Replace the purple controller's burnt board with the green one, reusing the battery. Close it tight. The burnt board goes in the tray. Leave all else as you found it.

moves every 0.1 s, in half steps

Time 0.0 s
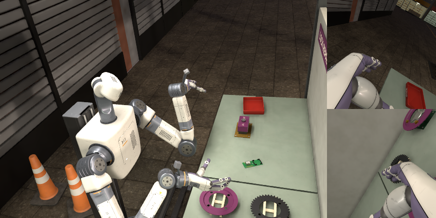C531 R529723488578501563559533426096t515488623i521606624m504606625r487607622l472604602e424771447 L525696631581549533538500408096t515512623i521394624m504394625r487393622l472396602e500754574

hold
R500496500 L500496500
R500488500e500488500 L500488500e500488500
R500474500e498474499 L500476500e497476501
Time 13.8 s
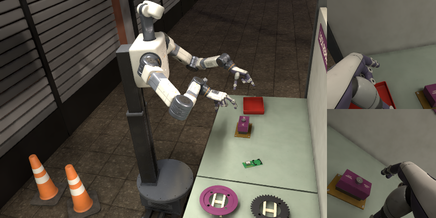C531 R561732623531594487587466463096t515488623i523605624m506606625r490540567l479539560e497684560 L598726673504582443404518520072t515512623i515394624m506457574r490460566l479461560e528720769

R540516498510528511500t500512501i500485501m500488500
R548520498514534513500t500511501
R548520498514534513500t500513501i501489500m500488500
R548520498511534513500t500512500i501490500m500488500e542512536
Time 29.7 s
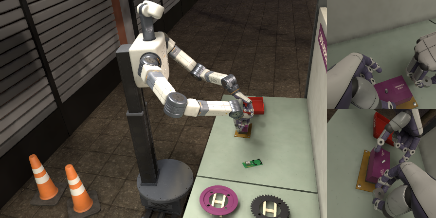C531 R574754597500600500558500581017t515531624i523563625m506563625r490542556l478542551e491677555 L587748622483587453405499533047t515496625i515410626m506457574r490460566l479461560e533718727

R472566449 L500504496500500500500
R480568463500496500500 L501498503
R486560476 L501498503
R494542490
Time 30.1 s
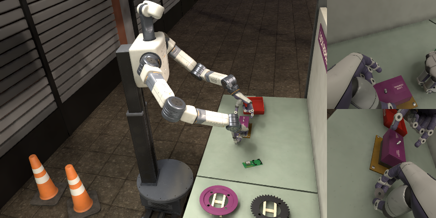C531 R570768590500600500556500583017t515531624i523563625m506563625r490542556l478542551e488683555 L587748622483587453405500533049t515497624i515410626m506456574r490460566l479461560e534718727

R499522497
hold
R500500500
hold
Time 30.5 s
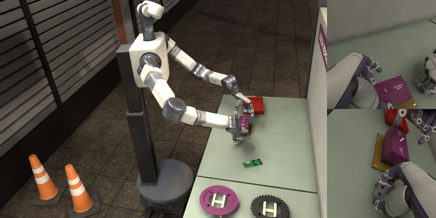C531 R570769590500600500556500583017t515531624i523563625m506563625r490542556l478542551e488685556 L587748622483587453405500533049t515497624i515410626m506456574r490460566l479461560e534718727

hold
Rt500508498i500496499m500497499 L497520501
Rt500501500i500499500m500499500 L495540501
Rt500498500i500502500m500502500 L496546500e497504505
R500494500t500496500i499504500m500504500 L498540499e508494507
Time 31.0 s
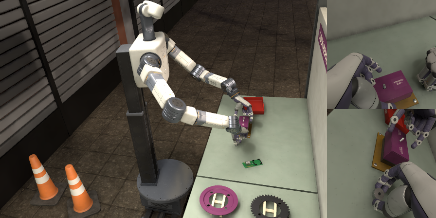C531 R570769590500600500556500583020t515529624i524564626m506564625r490542556l478542551e488684556 L586754622483587453405499533049t515497624i515410626m506456574r490460566l479461560e532719727

R500482500t500495500i500506500m500506500r500499502l500499501 L502524501e508494507
R500468500t500495500i500505500m500506500r500499506l500500503e498478492
R500452500m500503500r500499505l500499504
R502442501 L499500502
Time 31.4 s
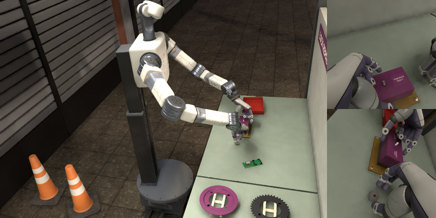C531 R571763590500600500556500583031t515524624i524570626m506570625r490541561l478541554e487680554 L586757622483587453405499533049t515497624i515410626m506456574r490460566l479461560e533718728

R500460500r500500502l501497504
Rr500500502l501498503
Rr500500502l501499503
R502502501r500500502
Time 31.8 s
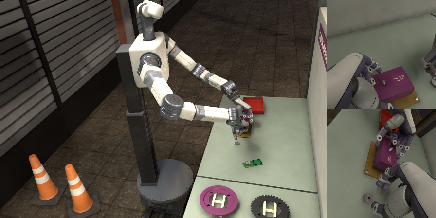C531 R571758590500600500556500583032t515523624i523571626m506570625r490541563l479539558e486678553 L586757623483587453405500533049t515497624i515410626m506456574r490460566l479461560e533718728

Rr500500502l500500502 Lt500493500i500504499
Rr500500502 Lt500488500i500510499
Lt500494500i500511500
Lt500494500i500506500m500500499r500500499l500500499
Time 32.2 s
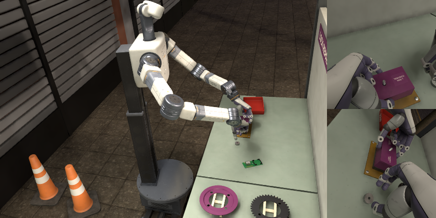C531 R571758590500600500556500583032t515523624i523571626m506570625r490541565l478539560e486678554 L586757623483587453405500533036t515488624i515418625m506456574r490460566l479461560e533718728

Lt500487499i500511500m500500497r500500497l500500498
Lt501478497i502519497l501500497
Lt501478497i502520497m500500497r500500497
L500500500t502477496i502523496m500500497r500500497l501499497
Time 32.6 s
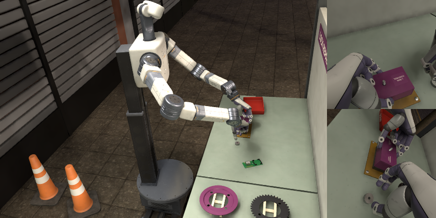C531 R571758590500600500556500583032t515523624i523571626m506570625r490541566l478539560e486678554 L586757623483587453405500532033t515486624i516419625m506456571r490460563l479461557e533719728

L501494498m500500497r500500497
L501474498m500500497r500500497l500500498
L500452500i502522496m500500497r500500497l500500498
L499442502
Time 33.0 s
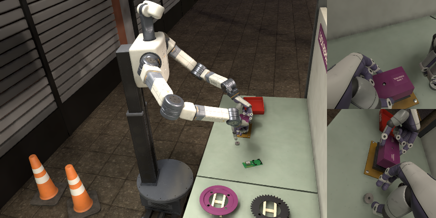C531 R571758590500600500556500583032t515523624i523571626m506570625r490541566l478539560e486678554 L586752622483587453405500532033t515486624i515420625m506456567r491460560l479461554e535717728

L496442502t501479497i502520497m500500497r500499497l500499498
L476450514t501480497m500500497l500499498
L452466527i502519497
L434496538t502481497m500499498r499499499l500499499e482526550
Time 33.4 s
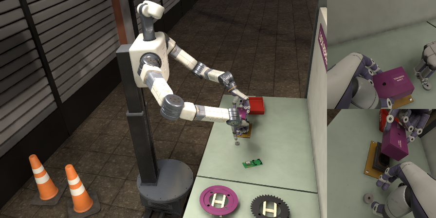C531 R571758590500600500556500583032t515523624i523571626m506570625r490541566l478539560e486678554 L581742625484587453405500532033t515486624i515420625m506456564r491459557l479459552e535718733

L429526542t501482497i501518497
L437554537501500503500r499498499l500499499
L442572531i501517498
L454580524i502517498
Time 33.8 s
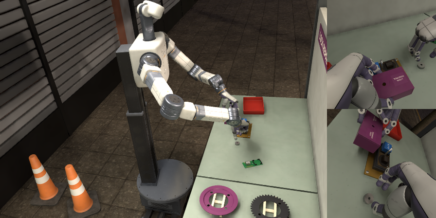C531 R571758590500600500556500583032t515523624i523571626m506570625r490541566l478539560e486678554 L567752634483587453405499532034t515486624i514420625m506455563r490457556l478458551e527726743

L466578519
L481558512
L493534505
L500516500i502519497
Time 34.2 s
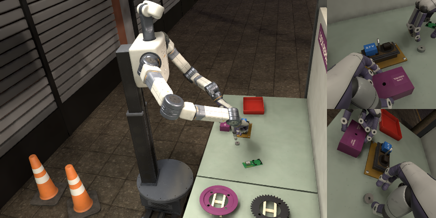C531 R571758590500600500556500583032t515523624i523571626m506570625r490541566l478539560e486678554 L562764636483587453405499532033t515486624i515419625m506455563r490457556l478458551e521730746

hold
hold
hold
Lt501490499i501509499
Lt500499500i499500500
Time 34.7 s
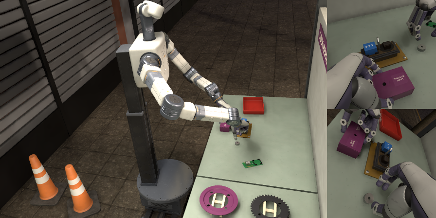C531 R571758590500600500556500583032t515523624i523571626m506570625r490541566l478539560e486678554 L562765636483587453405499532034t515486624i516419625m506455563r490457556l478458551e520731746

Lt500502500i500498500
Lt500504500i500496500
Lt500507500i500494500m500501503r500501502l500501501
Li500494500m500500506r501503503l501502505
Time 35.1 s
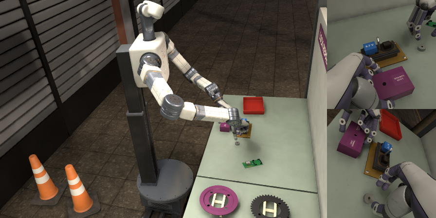C531 R571758590500600500556500583032t515523624i523571626m506570625r490541566l478539560e486678554 L562765636483587453405499532042t515492624i515414625m506456564r490458557l478459551e520731746

L500498500i500498500m500500506r500502506l500501504
Lt500501500m500500506r500501504l501502504
Lm500501505l501501504
Lm500501504r500500502l501501504
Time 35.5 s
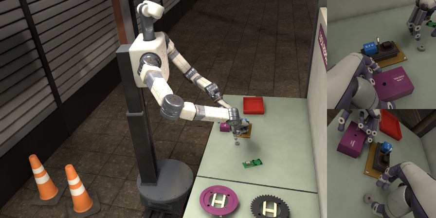C531 R571758590500600500556500583032t515523624i523571626m506570625r490541566l478539560e486678554 L562765636483587453405499532045t515494624i515413625m506457572r490460562l479461557e520731746

Lm500500503r500500502
L500498500r500500502
L500490500r500500502l500500501
L500476500r500500502e514490504
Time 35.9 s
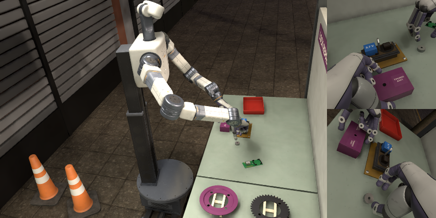C531 R571758590500600500556500583032t515523624i523571626m506570625r490541566l478539560e486678554 L562763636483587453405499532045t515494624i515413625m506456574r490460564l479461559e521730746

L514456496497500501500r500500502
L536434491
L558430483495502501500
L578442478492502502500
